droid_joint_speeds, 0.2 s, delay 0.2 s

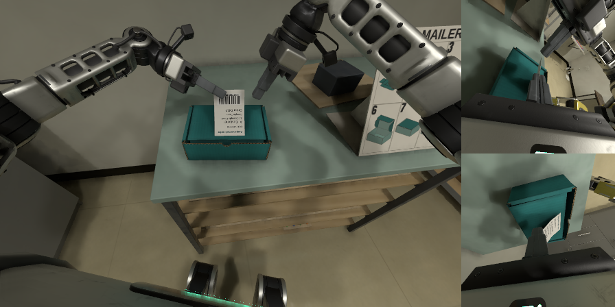R joints 80 13 -60 72 89 -96 136, 503 14 154, -8 41 -91, -98 -19 0, 0. L joints 68 45 -65 80 -45 71 -38, 497 105 147, -10 -91 -41, -83 -15 53, 0. Torso joints 347. Base. Head 10 51. Camera 115 13 395, 62 11 -78, 17 -98 0

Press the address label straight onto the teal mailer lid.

[0.00, 0.00, 0.00, 0.00, 0.00, 0.00, 0.00, 1.00, -0.10, -0.11, -0.02, -0.20, -0.03, 0.01, -0.19, 1.00, 0.000, 0.000, 0.000, 0.00, 0.00, 0.00]
